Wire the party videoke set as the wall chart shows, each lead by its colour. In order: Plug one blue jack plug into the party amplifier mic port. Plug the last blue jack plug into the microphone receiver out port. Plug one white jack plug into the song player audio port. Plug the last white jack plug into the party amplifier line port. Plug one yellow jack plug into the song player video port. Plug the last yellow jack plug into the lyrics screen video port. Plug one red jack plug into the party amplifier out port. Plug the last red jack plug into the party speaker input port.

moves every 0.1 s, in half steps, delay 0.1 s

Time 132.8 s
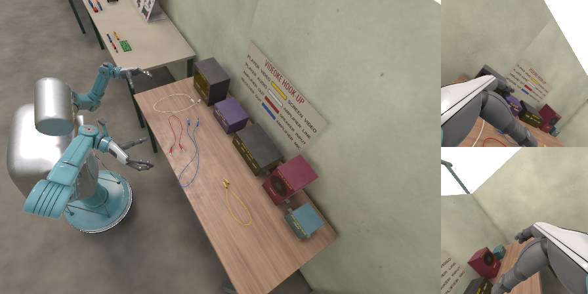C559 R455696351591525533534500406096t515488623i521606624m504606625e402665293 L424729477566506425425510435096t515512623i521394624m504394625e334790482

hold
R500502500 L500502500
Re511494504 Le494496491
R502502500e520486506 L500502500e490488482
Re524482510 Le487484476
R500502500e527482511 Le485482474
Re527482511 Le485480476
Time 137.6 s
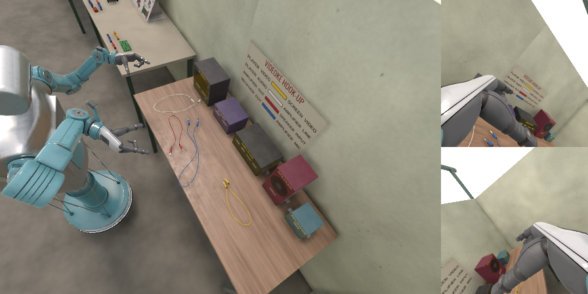C559 R455672351591525533534500406072t515488623i515605624m506544575e407638295 L424705477566506425425510435072t515512623i515395624m506456581e319752481

Lm500500497
hold
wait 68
R503504495505502503500
R508510488509502506500
R513514481514504508500e496508478
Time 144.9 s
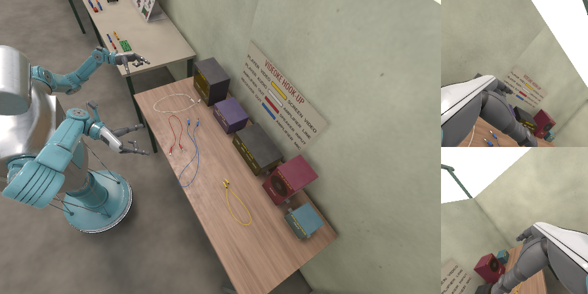C559 R456673351591526533533503406072t515488623i515605624m506544575e407638294 L423705477566506425425510435072t515512623i515395624m506456575e319752481

R517518474518506511500e493508473
R519524470523508514500e493512465 L500500500
R519530464528510517500e494518456
R521538459534510520500e492524451
R520544457541512523500e491530445
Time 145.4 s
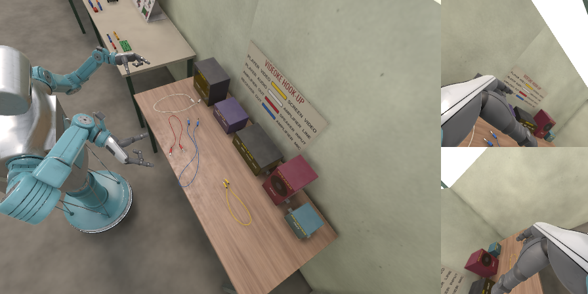C559 R460680343590530533525526407072t515488623i515605624m506544575e406642286 L424705477566506425425510435072t515512623i515395624m506456575e319752481

R520550457547514523500e489536441
R519558460554516526500e486544438
R515562462560518527500e484550436
R510564468565520530500e483558434
R506566477571520531500e482568436
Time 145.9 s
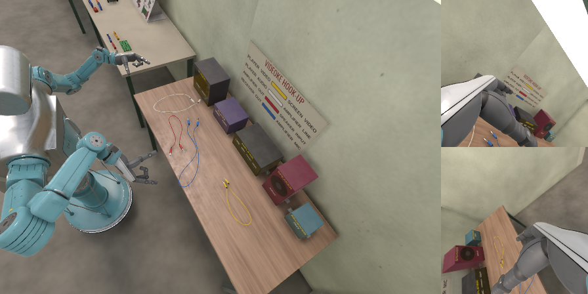C559 R465695332587533536501572431072t515488623i515605624m506544575e402652269 L424705477566506425425510435072t515512623i515395624m506456575e319752481

R501568485577522532500e478578437
R499566496584526533500e476586441
R500562508590528535500e478594449
R498556519595528539500e475600456
R497546527597528540500e475610464
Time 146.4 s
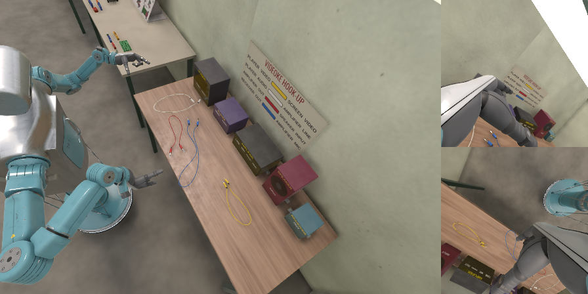C559 R465712331587529541466594505072t515488623i515605624m506544575e397674254 L424705477566506425425510435072t515512623i515395624m506456575e319752481

R499538535600530542500
R502528540602530543500e477624488
R504518544605530547500e478628500
R509510547607530549500e478630512
R513506544608528552500e481626528
